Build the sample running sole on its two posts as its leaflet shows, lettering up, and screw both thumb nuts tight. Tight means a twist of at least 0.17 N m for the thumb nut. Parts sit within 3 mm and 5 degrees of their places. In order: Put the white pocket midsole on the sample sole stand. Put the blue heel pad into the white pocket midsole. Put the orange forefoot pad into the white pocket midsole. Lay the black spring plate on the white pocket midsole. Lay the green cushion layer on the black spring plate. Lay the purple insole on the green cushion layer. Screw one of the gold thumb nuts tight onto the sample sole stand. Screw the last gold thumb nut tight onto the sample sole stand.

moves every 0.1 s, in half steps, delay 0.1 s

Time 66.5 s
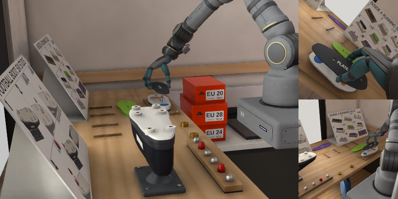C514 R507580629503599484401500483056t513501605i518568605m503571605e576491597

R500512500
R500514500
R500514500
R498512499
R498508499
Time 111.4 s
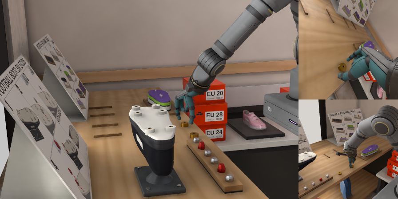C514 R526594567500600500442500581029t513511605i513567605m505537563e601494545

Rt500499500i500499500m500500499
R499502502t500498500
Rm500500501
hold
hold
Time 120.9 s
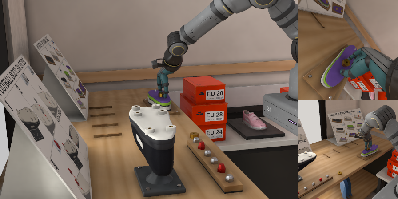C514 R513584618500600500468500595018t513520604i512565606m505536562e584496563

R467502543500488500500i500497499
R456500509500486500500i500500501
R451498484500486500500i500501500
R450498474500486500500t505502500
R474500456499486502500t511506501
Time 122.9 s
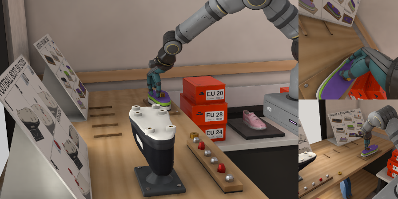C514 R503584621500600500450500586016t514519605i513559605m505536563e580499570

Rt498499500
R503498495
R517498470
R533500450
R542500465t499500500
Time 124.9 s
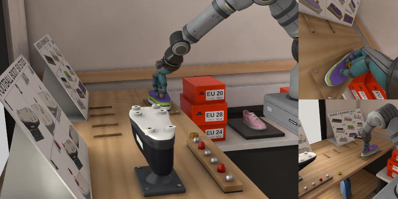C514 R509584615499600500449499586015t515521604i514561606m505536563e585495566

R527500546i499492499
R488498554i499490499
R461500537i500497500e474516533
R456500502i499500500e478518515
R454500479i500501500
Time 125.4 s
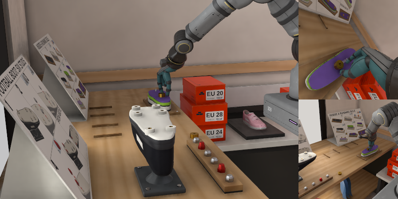C514 R511584625500600500450500586015t513520604i513558605m505536563e584494571

R452500471
R475500455t510506500
R508500443t511512500
R537500465t504507500
R544498498t500501500
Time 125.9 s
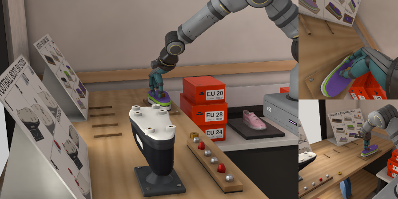C514 R506584617500600500450500587016t513519604i513558605m505536563e583497568

R545500522t498499500
R550500533
R529500548i498492499
R488500554i500490499
R460500536i500497500
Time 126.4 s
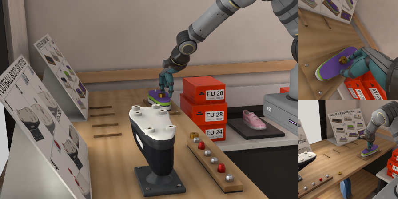C514 R515584620500600500450500586016t513520604i513561606m505536563e587493568

R456500502i499500500
R454498479i500501500
R453500469t505502500
R476500453t511506500
R508500443t512512500
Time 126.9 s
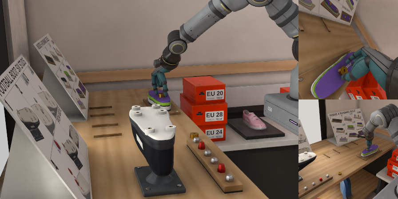C514 R506584622500600500450500586024t504511604i513558605m505536563e582497571

R536498466t505506500
R543498500t500501500
R545500522t498499500
R550502533
R527500546i499492499
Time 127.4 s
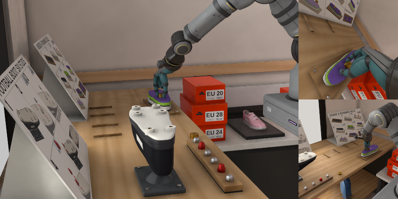C514 R510584616499600500449499586018t514521604i515566606m505536563e586494567

R488500554i499490499
R463500535i499497500
R456500502i499500500
R454498479i500501500
R449500476
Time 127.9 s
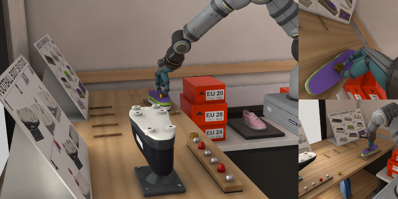C514 R510584624500600500450500587016t508518604i512558605m505536563e583495571

R459500483t510506500
R476500494t512512500
R493500500t506509499
Rt500502500
Rt498499500
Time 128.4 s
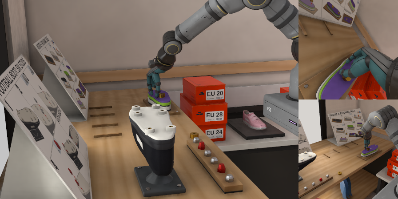C514 R503584621500600500450500587014t515521604i513558605m505536563e580498571

R503498495
R517498470
R533500450
R542500468
R544500502
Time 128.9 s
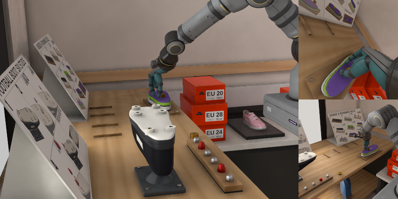C514 R506584617500600500450500587015t513520604i513558605m505536563e583497568

R545500522
R550500533
R530500549i499493499
R490500556i499489499
R460500536i500497499
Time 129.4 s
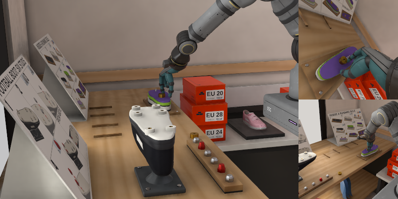C514 R515584620500600500450500586016t513520604i513561606m505536563e587493568

R456500502
R454498479i500501500
R452500471
R474500452t512504501
R505498438t516510501
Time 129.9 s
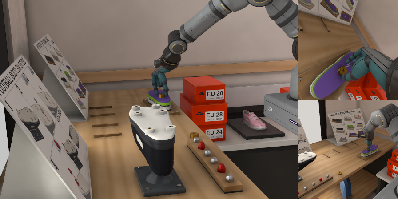C514 R507584622501600500450500587023t500512603i513558605m505536563e582497571

R533500464t510509500
R543498500t501502500
R547500524t498500500
R550502533t497499500
R534502558t498499500
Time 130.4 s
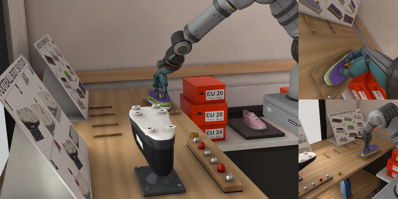C514 R509584615498600500448499586015t515521605i516560606m505536563e586494567

R510502576i494495499
R474498543i495491499
R457500500i499498500
R452500478
R452500471e479518498
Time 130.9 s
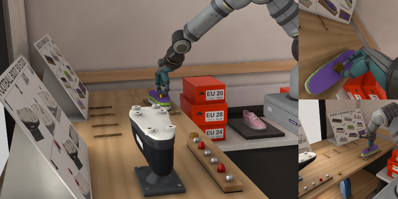C514 R510584624500600500450500586016t508518605i512558605m505536563e583495571

R474500452t511503501
R503498437t517507501
R530500462t517510500
R543500500t503503500
R548500522t498500500
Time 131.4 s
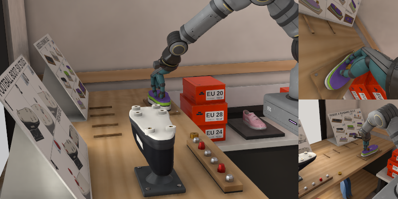C514 R508584615500600500450500586014t515520605i512559605m505536563e584495567

R550500533
R531500554t498499500
R497500563i497488498
R464500536i500496499
R457502500i500499500
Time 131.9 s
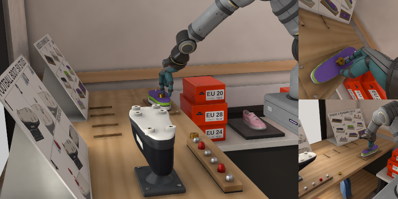C514 R513584623500600500450500586015t513520605i512559605m505536563e586493571

R454500479
R452498471i500501500
R474498452t511503500
R502498435t517507501
R528500461t517510500
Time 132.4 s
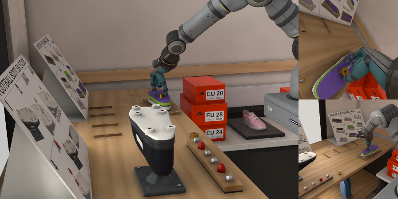C514 R506584620500600500449500586022t502513604i513559605m505536563e582497571

R543500500t504503500
R548500522t499500500
R548500529t496499500i499498500
R517500540i498495499
R475500541i497488499
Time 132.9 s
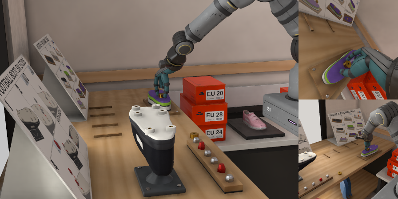C514 R512584617499600500449499586019t514521604i516569606m505536563e587493568

R462500518i499493499
R484502495t500499500i499499500
R502500487t502503500i500501500
R504500491t502503500
hold
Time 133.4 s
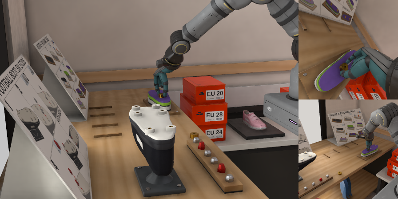C514 R509584620500600500450500586016t512519604i513558605m505536563e584495570

hold
hold
Rt500505500i500496500
R499502502
Rt500505500i500496500
Rt500505499i500496499
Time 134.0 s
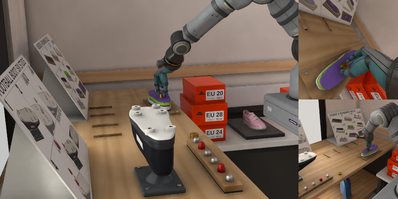C514 R510584620500600500450500587012t512522605i513556605m505536563e584495569

R500500500t502515495i502486495m500500498
Rt503524491i504478491m500500497
Rt503526490i504476490
Rm500500497
Rm500500497
R499500502500502500500t505525490
R501500503500510500500m500500497
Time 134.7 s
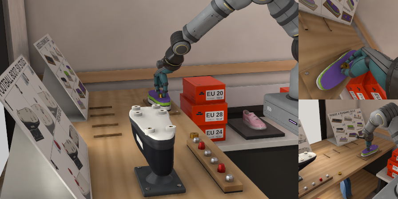C514 R509585620500600500450500586008t511524604i513554605m505536558e584495569

R502500501500520500500
R500500500500526500500
R500500500500528500500m500500498
R502500501500528500500
R502498501500528500500
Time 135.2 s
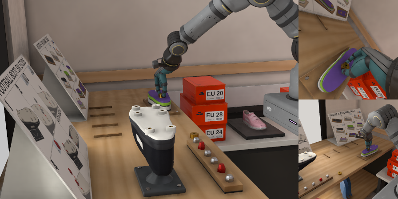C514 R509585620500600500462500593008t509524604i514554605m505536555e582497567

R502500501500524500500t509525489m500501499
R502500501500518500500
R503500502500512500500t512525490m500501499
R503498502500510500500
R503498502500510500500
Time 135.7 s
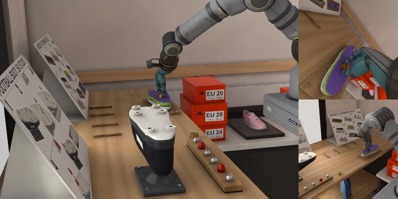C514 R509585620499600500477500597009t507525603i514554605m505537553e580500565

R503500502501512498500
R505500503501512498500
R505500503501510498500
R506500502498510499500
R506500502498510499500
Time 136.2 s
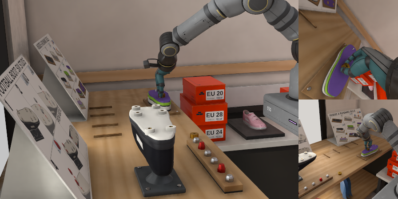C514 R509585620500600501485499599008t515526604i514554605m505538553e579501565

R506500502500512500500
R506500502500512500500
R506500502500518500500
R508498503498524499500
R508500503499528497500
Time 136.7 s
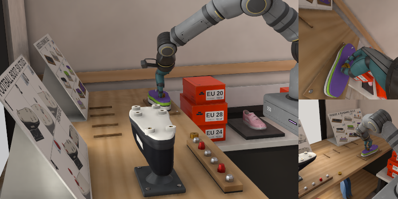C514 R509585620499600500493500600007t514526604i514554605m505538553e578503564

R508500503501530498500
R508500503501530498500
R508500503500530500500
R509500501498530499500
R509500501498532499500
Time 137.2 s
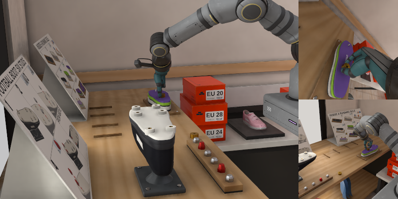C514 R508585620499600501515500599007t513526604i515554605m505538553e575507565

R509500501498532499500
R511498498500530500500t496518492
R510498492498528499500
R509498489499528497500t494505498
R511498490499520497500
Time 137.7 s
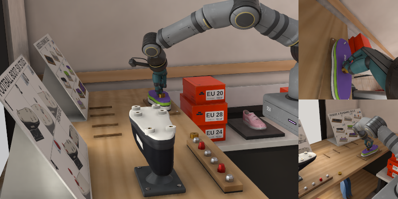C514 R508585621499600501537500593000t521542598i515548603m505538553e571512567

hold
hold
R510498488t495506497
hold
R504496498500500500500
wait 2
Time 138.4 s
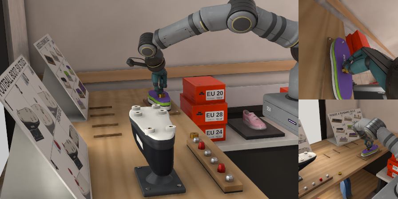C514 R508585622500600501545499589000t521541599i515547603m505538553e569515568

hold
R503498499500500500500
hold
Rt496509496i503483492
Ri503483492
R501498498
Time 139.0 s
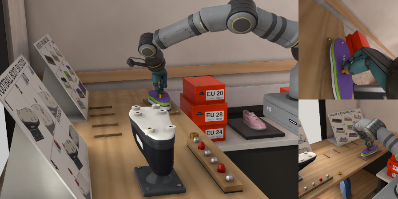C514 R508585622500600501545499589000t520542599i514545603m506538553e569516569

Rt496510496i503482491
hold
R501498498t496511495i503482491
Ri503481490
R503498495t496509495i502483491
R506498487498500499500t494497500i501495497m500500503
R509498482t493482504i499510501m500498505
R508498484t492476505i498516502m500498507
Rt490473506m500500506
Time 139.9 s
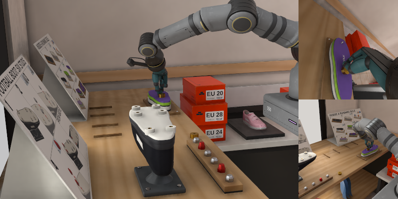C514 R509585622500600501545499589000t522542599i515548604m506537555e569515568

R503498485497498501500t488469506i499509501
Rt486465505m500501503
Rt484462504
Rt480459503
Rt478457502
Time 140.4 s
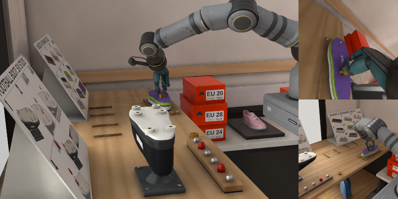C514 R510584623500600501546499589001t524535599i513562605m506537562e570514568

Rt479455500
Rt477457498
Rt493494499
Rt506519502
Rt510524503
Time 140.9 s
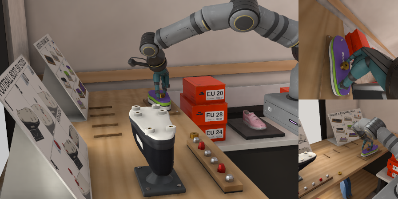C514 R510585619500600500545500589045t502492602i513562605m506537563e570514567

hold
Rt504508500
hold
R498498499500498500500t501499500i500497500
R495498489500484500500t500504500
